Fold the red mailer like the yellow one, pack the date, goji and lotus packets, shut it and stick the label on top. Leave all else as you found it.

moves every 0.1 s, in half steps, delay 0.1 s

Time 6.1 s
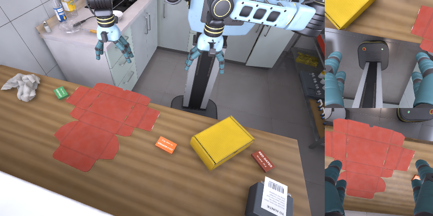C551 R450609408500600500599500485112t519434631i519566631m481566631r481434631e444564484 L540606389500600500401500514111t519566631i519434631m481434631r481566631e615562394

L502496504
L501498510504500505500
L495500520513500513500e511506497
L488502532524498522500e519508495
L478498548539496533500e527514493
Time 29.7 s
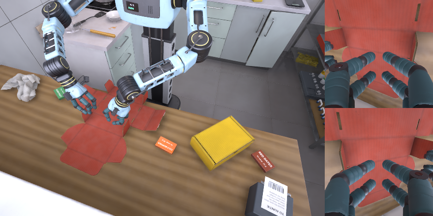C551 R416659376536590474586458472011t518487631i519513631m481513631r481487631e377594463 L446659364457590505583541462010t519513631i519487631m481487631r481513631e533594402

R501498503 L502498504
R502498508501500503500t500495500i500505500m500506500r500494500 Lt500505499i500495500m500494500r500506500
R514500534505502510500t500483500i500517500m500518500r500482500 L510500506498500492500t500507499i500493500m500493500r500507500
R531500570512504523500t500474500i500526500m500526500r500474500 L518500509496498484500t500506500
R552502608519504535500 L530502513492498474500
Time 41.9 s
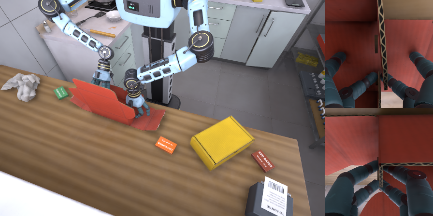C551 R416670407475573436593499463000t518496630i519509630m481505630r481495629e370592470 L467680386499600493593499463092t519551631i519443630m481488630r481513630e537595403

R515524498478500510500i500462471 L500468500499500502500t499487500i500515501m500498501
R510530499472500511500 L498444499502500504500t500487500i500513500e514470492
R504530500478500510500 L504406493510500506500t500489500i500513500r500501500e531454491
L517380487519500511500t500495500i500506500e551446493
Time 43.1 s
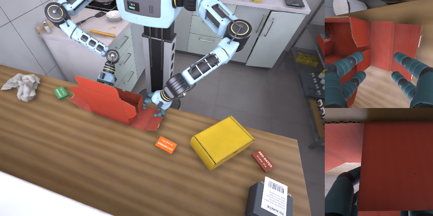C551 R419672406472561426593499464000t517496630i519508630m481506630r481497628e374598469 L493661375448583521577556470046t519531631i519468631m481469631r481530631e573591415

L523558488502500508500
L507534497
hold
hold
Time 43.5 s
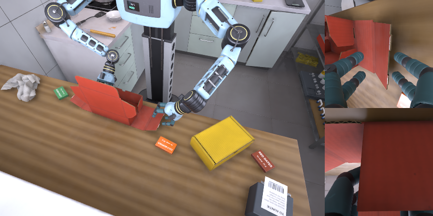C551 R419672406472561426593499464000t517496630i519508630m481506630r481497628e374598469 L498670373442579522573562471046t519531631i519468631m481469631r481531631e572595416

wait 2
L497500498
hold
L495500497
Le498494496
L495502497
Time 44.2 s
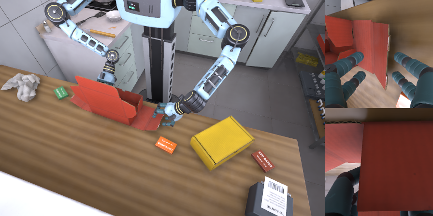C551 R419672406472561426593499464000t517496630i519508630m481506630r481497628e374598469 L498670373443579522573562471046t519531631i519468631m481469631r481531631e571595416

hold
hold
hold
R496522500 L494522499
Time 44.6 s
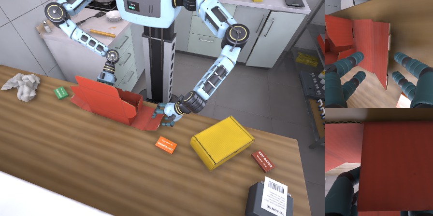C551 R419672406472561426593499464000t517496630i519508630m481506630r481497628e374598469 L498670373443579522573562471046t519531631i519468631m481469631r481531631e571594415

R496520500 L490538501
R496518500 L479538504502500501500
R496516500 L470524508501500503500
R496514500e509504493 L462508512503500507500
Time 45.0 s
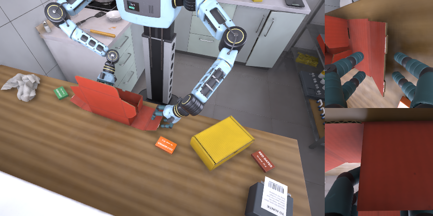C551 R419672406472561426593499464000t517496630i519508630m481506630r481497628e374598469 L496675373442578523573562471046t519531631i519468631m481469631r481531631e568597414

R496512500 L461496514504500509500
L467476513503498511500
L473454510504498512500
L469424512504500512500
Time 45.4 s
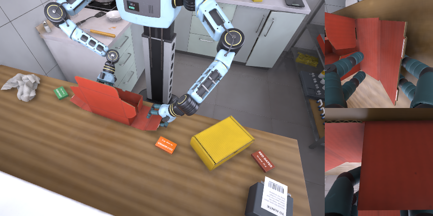C551 R419672406472561426593499464000t517496630i519508630m481506630r481497628e374597468 L490673375438575524570567473046t519531631i519468631m481469631r481531631e568598415

L455398517505500510500
L427388528e508464491
L402394539502500504500e492466481
L381416547r500499500e472480474
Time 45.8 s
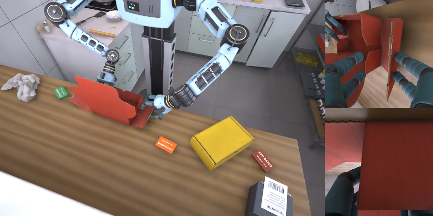C551 R419672406471561426593500464000t517496630i519508630m481506630r481497628e374597468 L481656379435572525567570474047t519532631i519468631m481469631r481532631e570593414

L372440549e454492468
L387468544e450500470
L418486532t500499500r500498500
L491496504
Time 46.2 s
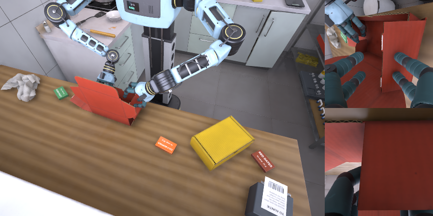C551 R419672406471561426593500464000t517496630i519508630m481506630r481497628e374597468 L463649386435571525567570474047t519531631i519468631m481469631r481532631e563592409

L564500475
L618502454
L642508445
L645522445e554488535
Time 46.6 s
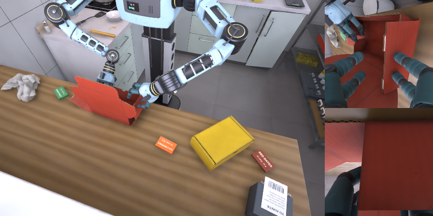C551 R419672406471561426593500464000t517496630i519508630m481506630r481497628e374597468 L476649381434571525566570474046t519531631i519468631m481469631r481531631e570591413

L640540446r500501500e539494528
L629566452
L613588456
L581604469
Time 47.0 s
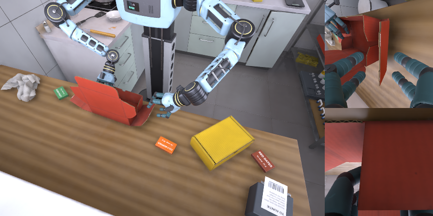C551 R419672406471561426593500464000t517496630i519508630m481506630r481497628e374597468 L497657373434570526566571474046t519531631i519468631m481469631r481531631e575591417

L551604481
L523576493
L508542498
hold
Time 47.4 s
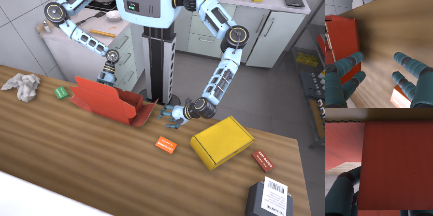C551 R419672406471561426593500464000t517496630i519508630m481506630r481497628e374597468 L504671370434570526566571474046t519531631i519468631m481469631r481531631e571597416

hold
L498502499
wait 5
L499500502
hold
hold
L499498502
